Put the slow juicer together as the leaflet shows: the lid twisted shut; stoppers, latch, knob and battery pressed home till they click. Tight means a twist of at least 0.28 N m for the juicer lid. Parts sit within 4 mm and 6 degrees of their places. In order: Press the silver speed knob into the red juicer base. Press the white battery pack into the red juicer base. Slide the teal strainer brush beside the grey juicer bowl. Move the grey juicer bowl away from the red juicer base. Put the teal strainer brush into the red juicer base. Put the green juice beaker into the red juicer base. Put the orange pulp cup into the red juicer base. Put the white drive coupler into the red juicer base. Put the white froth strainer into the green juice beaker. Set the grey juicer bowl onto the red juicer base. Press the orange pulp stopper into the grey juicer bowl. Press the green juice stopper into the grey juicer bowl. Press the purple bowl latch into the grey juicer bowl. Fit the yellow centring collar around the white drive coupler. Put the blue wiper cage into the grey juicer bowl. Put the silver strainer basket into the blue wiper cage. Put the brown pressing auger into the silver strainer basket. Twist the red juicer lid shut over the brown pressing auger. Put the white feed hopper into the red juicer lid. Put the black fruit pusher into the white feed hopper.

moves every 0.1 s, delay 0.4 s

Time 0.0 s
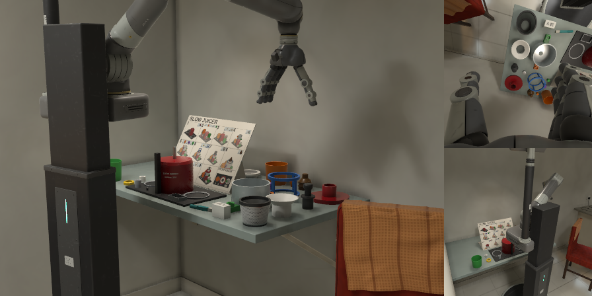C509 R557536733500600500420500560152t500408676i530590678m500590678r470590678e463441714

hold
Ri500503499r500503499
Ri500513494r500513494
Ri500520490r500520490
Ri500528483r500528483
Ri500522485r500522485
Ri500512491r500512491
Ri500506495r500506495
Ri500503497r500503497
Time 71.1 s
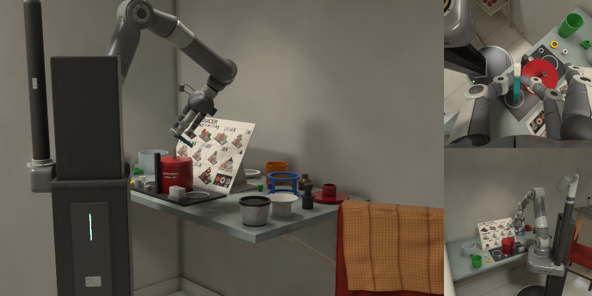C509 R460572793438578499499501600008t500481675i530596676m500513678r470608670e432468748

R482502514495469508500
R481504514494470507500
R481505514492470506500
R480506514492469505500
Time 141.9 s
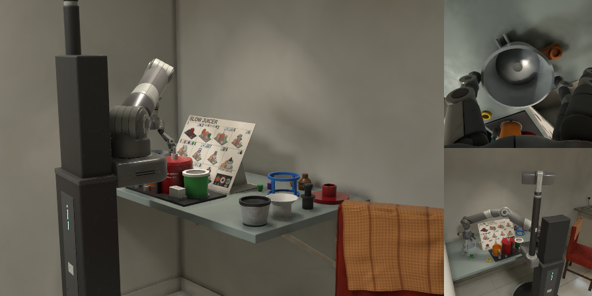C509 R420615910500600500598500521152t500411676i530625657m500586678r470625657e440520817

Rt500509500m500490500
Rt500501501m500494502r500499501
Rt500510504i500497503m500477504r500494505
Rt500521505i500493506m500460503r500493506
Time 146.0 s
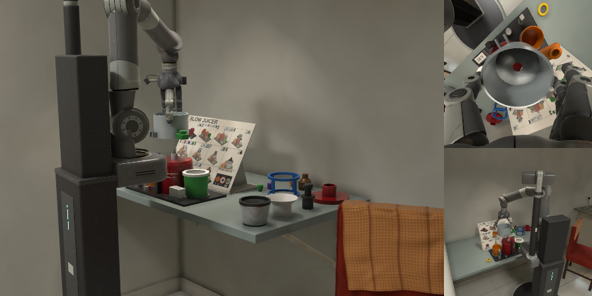C509 R451561822500600500493500600131t500420677i530595677m500575679r470595676e419459734

hold
hold
R501504501
R500509501500499500500
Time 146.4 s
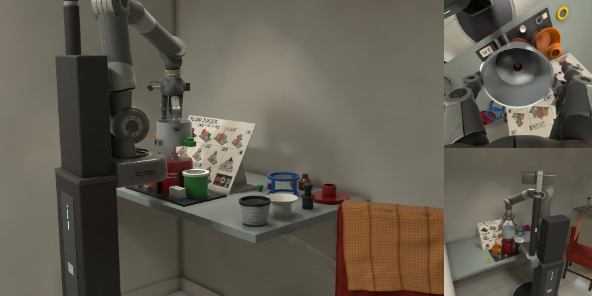C509 R454566814500600500479500598131t500420677i530595677m500575679r470595676e413460732

R500512500
R500512500
R500515500
R500519500
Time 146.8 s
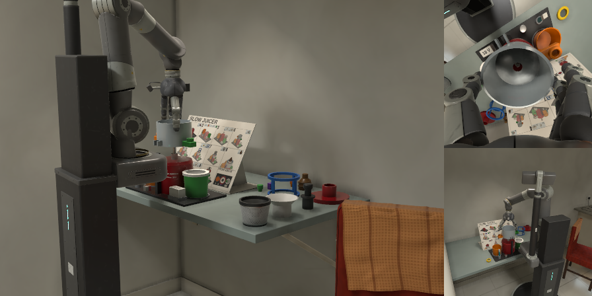C509 R454567814500600500479500598131t500420677i530595677m500575679r470595676e414460732

R500518500
R500515500
R500511499
R500507500
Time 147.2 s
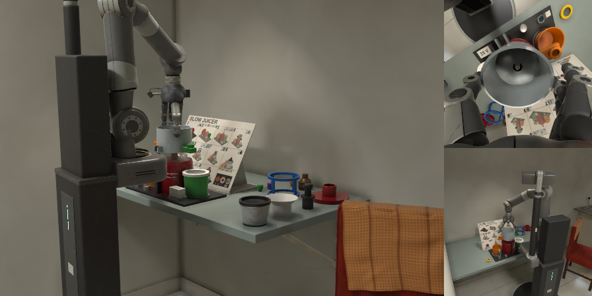C509 R454573814500600499479501598131t500420677i530595677m500575679r470595676e419459734

R499503500
hold
hold
R500501500
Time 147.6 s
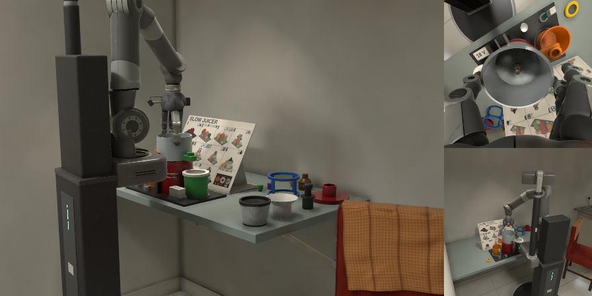C509 R454581814500600499479501598131t500420677i530595677m500575679r470595676e424459736

Rt500521503m500466502
Rt500507502m500489502
Rt500499500m500501500
Rt500498500m500502500
Rt500497500m500503500
Rt500497501m500503501
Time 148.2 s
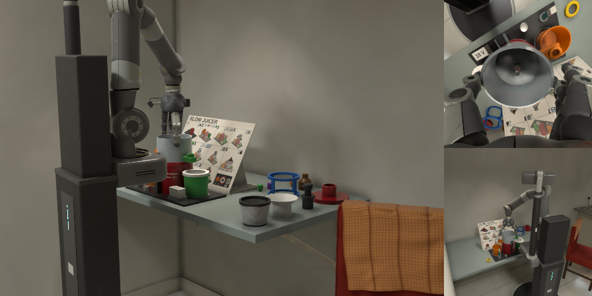C509 R454581814500600500478500598132t500420677i530595677m500575679r470595676e425459736

hold
Rt500499500i500515492m500504500r500514493
Rt500499499i500522487r500517491
Ri500522486r500517490
Ri500515489m500502499r500516489
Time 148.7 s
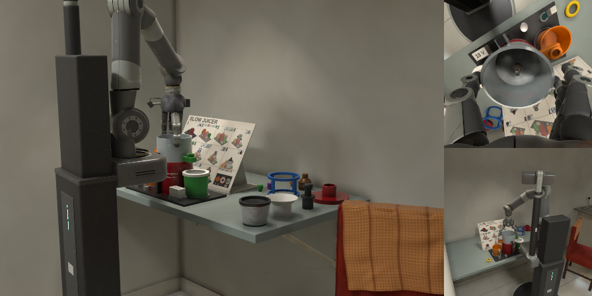C509 R454582814500600500478500598141t500415677i530595677m500580679r470595676e425459736

Ri500510492r500513490
Rr500509492
R502499500t500499500i500504497r500505496
R508491502500499500500
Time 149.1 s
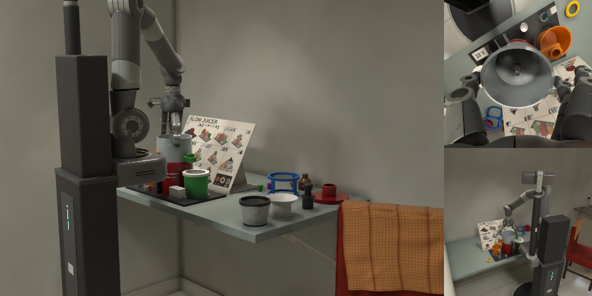C509 R454582814500600500478500598145t500415676i530616664m500583679r470612667e425459736

R515482504500497500500
R524475505500493499500
R533473505500490499500t500504500m500496500
R540479501500488499500t500512500m500488500
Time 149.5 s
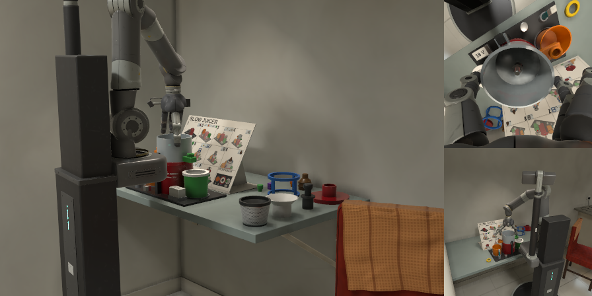C509 R455581814500600500478500598147t500414676i530624657m500584678r470625657e425459736

R545488496500486498500m500488500
R546497493501484498500t500509500m500488500r500501499
R545504491501484499500t500506500m500488500
R546509489501484499500t500505499m500488500
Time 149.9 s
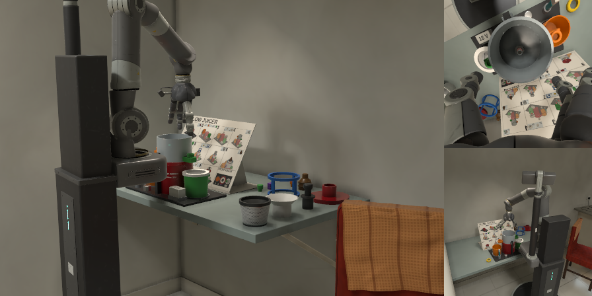C509 R466570816501600500467500594143t500416676i530625657m500582678r470624658e425459736

R546511489502484499500t500506499m500488500
R545512489502483499500t500507499m500488500
R544512488502483499500t500509500m500488500
R545513489502483499500t500509500m500488500e534508496
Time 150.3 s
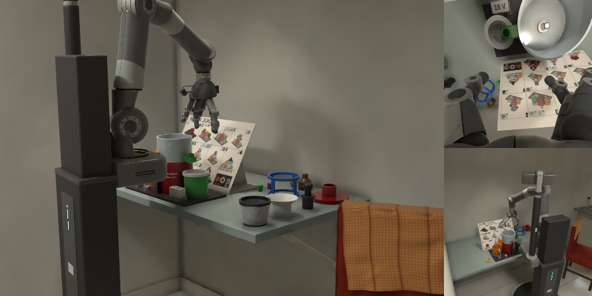C509 R487570813502600502445500583115t500427677i530625657m500565678r470623658e434460737

R545513489502483500500t500510500m500488500
R545513490502483500500t500510500m500488500
R544513491502483500500t500510500m500488500
R544513492502483500500t500509500m500488500
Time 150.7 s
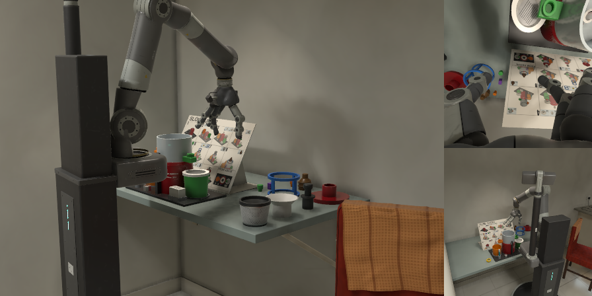C509 R507575809502600505425498566093t500435676i530625657m500551678r470623658e446462738

R545514492502482500500t500511500m500488500
R546514494502483500500t500512500m500494500
R545514497502484500500t500512500m500495500
R545516501502485499500t500512500m500496500
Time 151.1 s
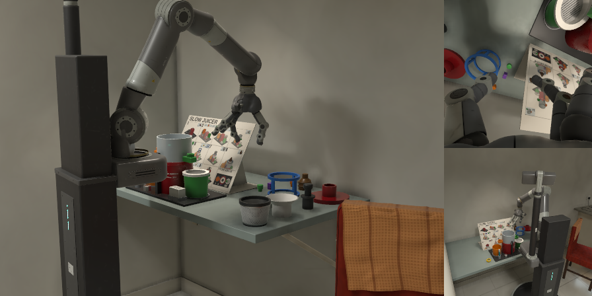C509 R527581805498600508410495543068t500446676i530625657m500537678r470623658e464467736

R544517505502487499500t500512500
R541518512501490499500t500512500
R538520519501493499500t500503499m500495499r500501499
R533522526500496498500t500509497i500497502m500484494r500498501
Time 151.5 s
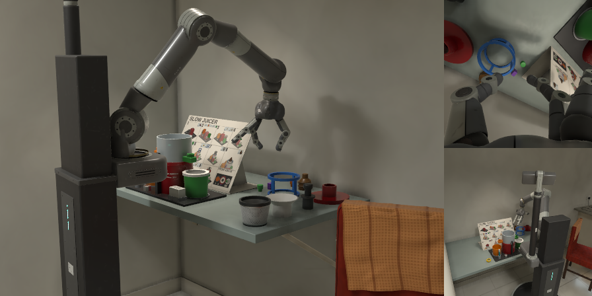C509 R547587803495599510402493518046t500458676i530625657m500528678r470623658e482478734

R528523530500499497500t500502499i500500499m500498499r500501498
R519524535t500511497i500497502m500489496r500500499
R512526537500501497500t500500501i500502498m500509503r500506495
R505528537500503496500t500502500i500501500m500499500r500505495
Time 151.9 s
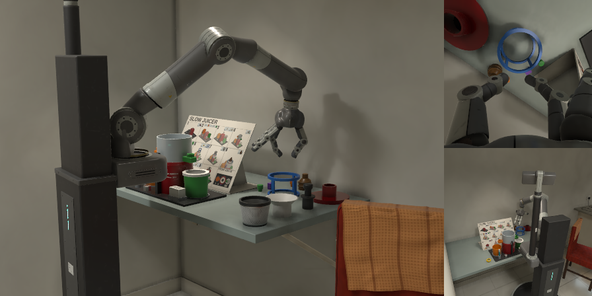C509 R565596809493599511400493504031t500468676i530624657m500523678r470623659e498493739

R501529534500504496500t500498502i500502498m500510503r500505496
R499525526500504496500r500505496
R498519518500504497500
R497510509i500504496r500503497
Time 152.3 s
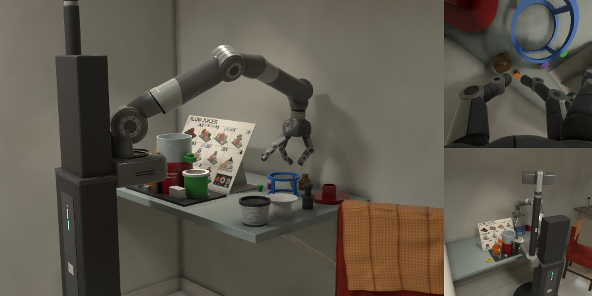C509 R573608824496599510400495504020t500474674i530623658m500518676r470620661e506508751

Ri500505496
R499500500501501500500
R500499500i500504496
R500501501i500501499
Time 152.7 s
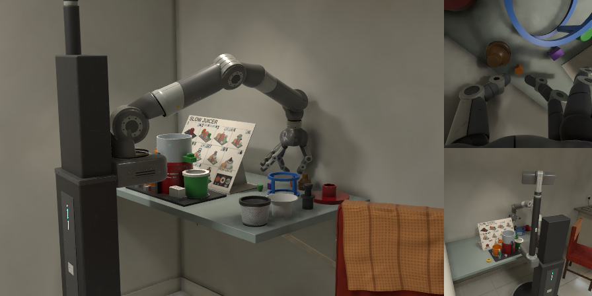C509 R573618834500600510400500509028t500473676i530620661m500524678r470624657e507515761

R500508501
R500516501
R500519500
R500516500
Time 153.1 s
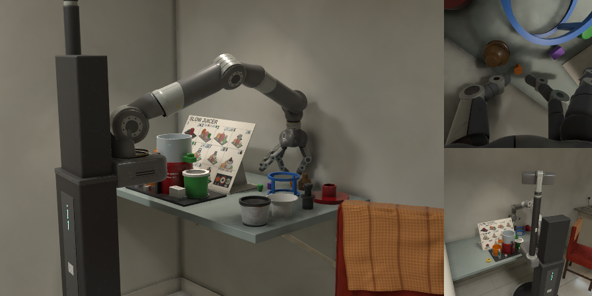C509 R572618834501599511401500510028t500473676i530624657m500525678r470625657e507515761

R499513500
R499510500
R500505500
hold
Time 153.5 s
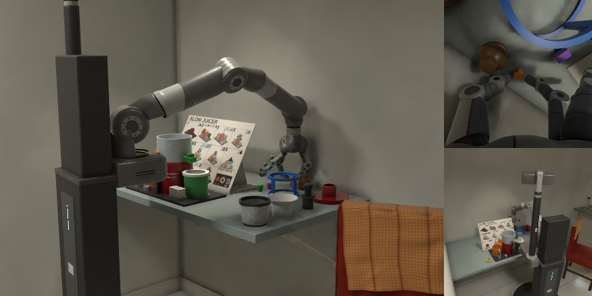C509 R572625835501599511401499510028t500473676i530625657m500525678r470625657e508518761

hold
R500500500t500508500m500492500
Rt500512500m500489500
Rt500502500m500499500
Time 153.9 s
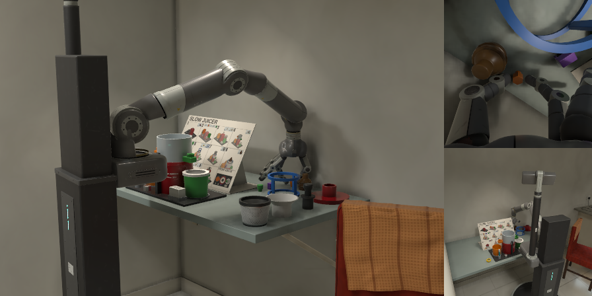C509 R572628835501599511401500510028t500473676i530625657m500525678r470625657e509520762

Rt500503499i500498502m500495498r500498502
Rt500506497i500494505m500488495r500493506
Rt500511496i500493506m500482493r500493506
Ri500492506m500484494r500492506
Rt500511496i500492506m500484494r500492506
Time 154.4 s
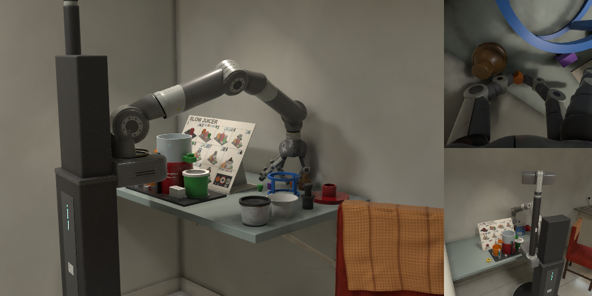C509 R572628835501599511401500510017t500479676i530625657m500520679r470625657e509520762

Ri500492506r500492506
Ri500492505r500492505
Ri500492505r500492505
R500494500t500518493i500493504m500473488r500492505
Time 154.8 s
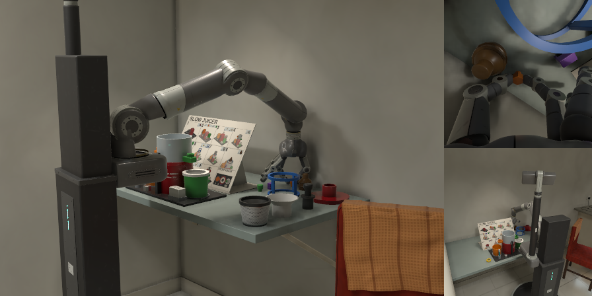C509 R572628835501599511401500510015t500479675i530618663m500518677r470618663e509520762

R500482500t500527487i500493504m500460478r500492504
R500468500t500528486i500493504m500459476r500493504
R500456500t500528486i500494503r500495503
R500449500i500495502m500459476r500495502
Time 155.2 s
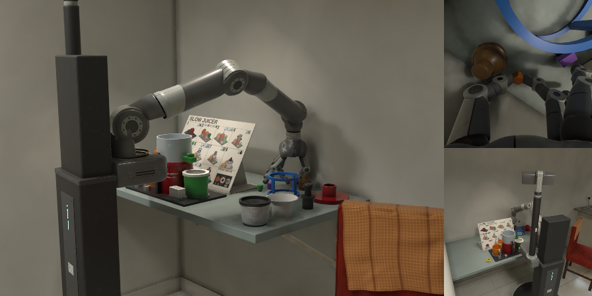C509 R572628835501599511401500510015t500480675i530608670m500518677r470608670e509520762

R500447500r500497501
R500447500i500497501r500498501
R500448500r500499501
R500447500
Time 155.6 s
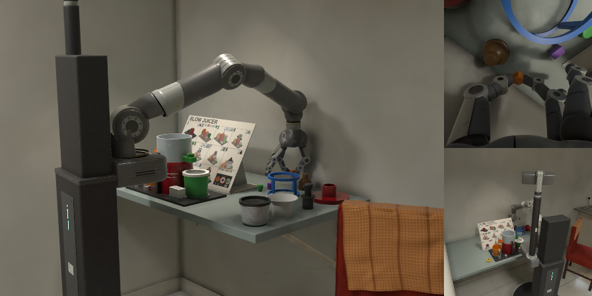C509 R572616835501599511401500510013t500481675i530600674m500517677r470599674e506514761

R500447500
R498448500
R494449500500502500500
R482456500500506500500
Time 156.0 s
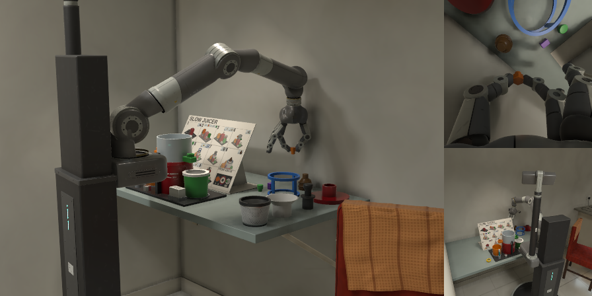C509 R572592835501599511401500510013t500481675i530596676m500517677r470596676e501505760

R466468499499513500500e476467487
R454477499499517500500
R450481500500519500500
R449483500500519500500
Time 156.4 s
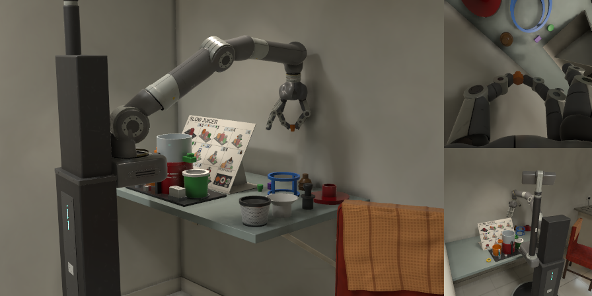C509 R571569835501599511401500511013t500481675i530595676m500517677r470595677e497499761

R449484499500519501500
R449484500500519501500
R449485500500519501500
R448487500499519501500
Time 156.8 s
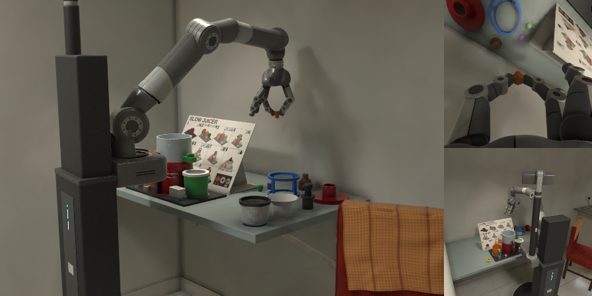C509 R556558834504599511405500531013t500481675i530595676m500517677r470595677e483483754

R448489500499519501500
R448493500500520501500
R447496500500520501500
R447499500500520501500
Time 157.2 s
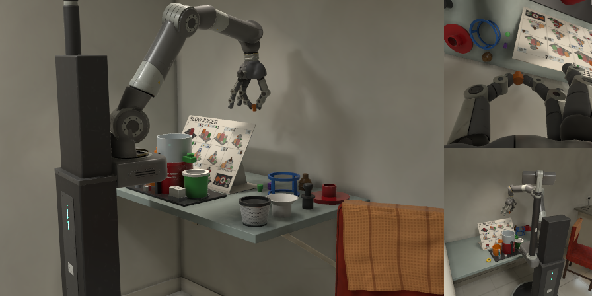C509 R533551834507599509418501558013t500481675i530595676m500517677r470595677e466470749

R447502500499520501500
R447505500499519501500
R448508500500519501500
R448511500500520501500
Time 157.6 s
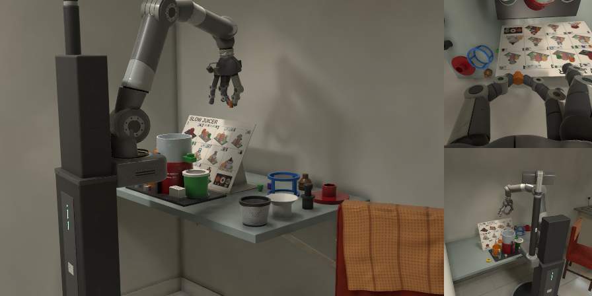C509 R510547833509599507439500580013t500481675i530595676m500517677r470595677e449464746

R449513500500520500500
R450515500500519500500
R449516500500519501500
R450516500500519501500
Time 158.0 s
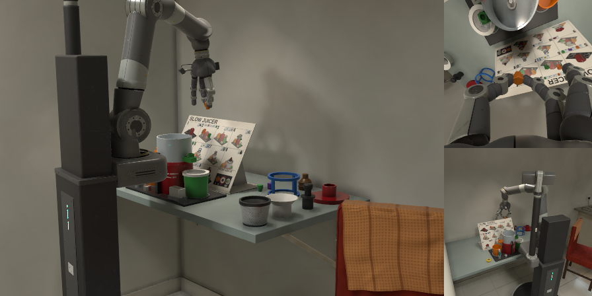C509 R483549833511599503470500595013t500481675i530595676m500517677r470595677e437461742

R450516500500519501500
R453520500500517501500
R460528500500515501500
R472537500500511501500
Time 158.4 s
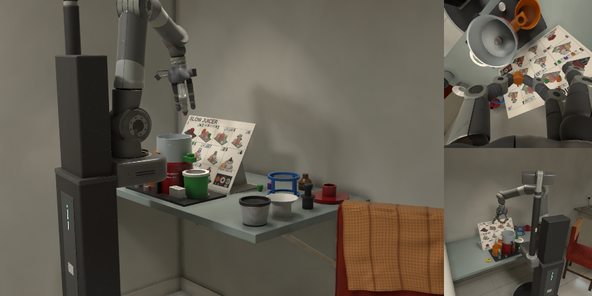C509 R461555833512599500500500600013t500481675i530595676m500517677r470595677e431460740

R488544500
R498542500
R501532500
R500519500
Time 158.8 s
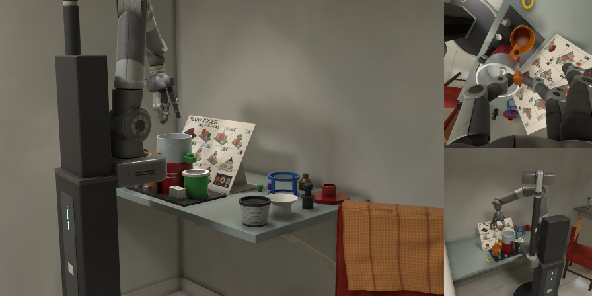C509 R440565832511599497526501597013t500481675i530595676m500517677r470595677e430460743

hold
hold
hold
hold
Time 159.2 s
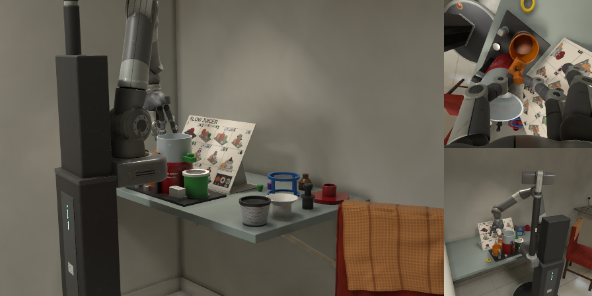C509 R437582832510599496530501595013t500481675i530595676m500517677r470595677e436462751

R500500500
R500501500
R501504500
R502508500501500500500
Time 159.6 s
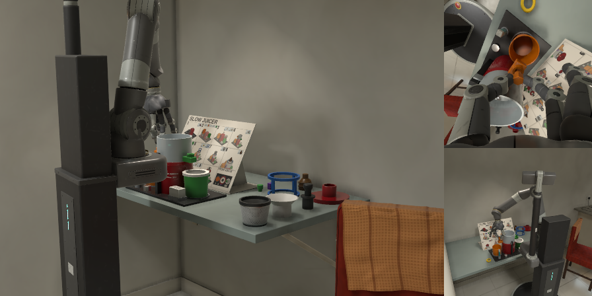C509 R437584832510599496530501595013t500481675i530595676m500517677r470595677e437463752

R501509500
R500508499
R500507499
R500507499
R501506499
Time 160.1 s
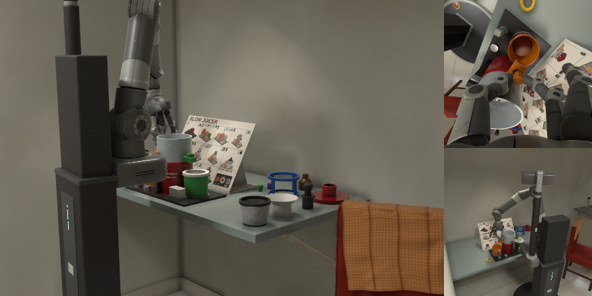C509 R437587832510599497530500595013t500481675i530595676m500517677r470595677e437463752

R502506498
R503508497e506502502
R504509496
hold
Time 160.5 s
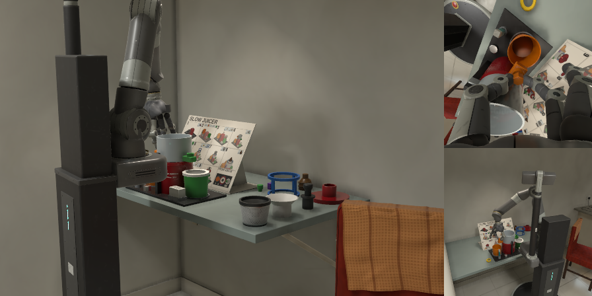C509 R437589832510599497530500596013t500481675i530595676m500518677r470595677e438463754

R503507496499501500500
hold
hold
R502509497t500534481m500448465r500500499
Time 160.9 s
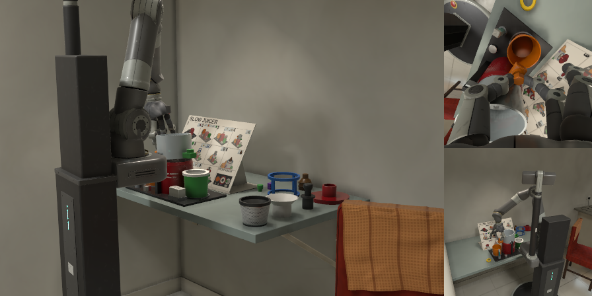C509 R437590832510599498529499596013t500482674i530595676m500518677r470595677e440464754

R502511498t500535480m500446463
R501513499t500536479m500445462
R501514499
R501514499499500500500
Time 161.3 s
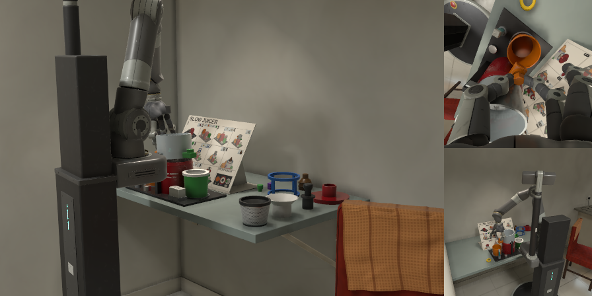C509 R437590832510599498530499595013t500482674i530595676m500518677r470595677e439464754

hold
hold
R501509499
R501504499
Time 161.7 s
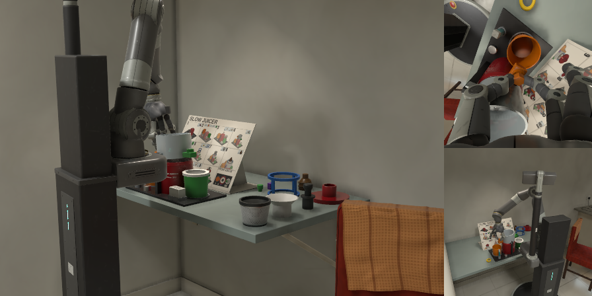C509 R437591832511599498530499595012t500483673i530595676m500518676r470595676e440464755

R500499499
R500496499
R499496499
hold
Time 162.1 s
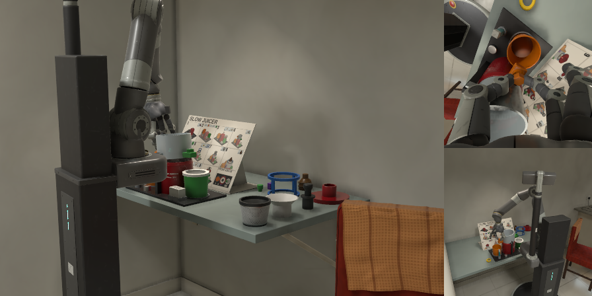C509 R437591832511599498530499595012t500483673i530595676m500518677r470595676e440464755

hold
hold
Rt500519491m500469485
Rt500500499m500499500
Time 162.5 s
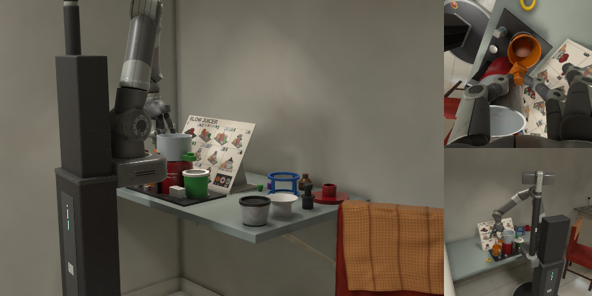C509 R437589832511599497530499595012t500482674i530595676m500518677r470595676e439464754

Rt500499500m500501500
Rt500499500m500503500
Rt500498500m500503500
Rt500498500m500503500
Rt500498499
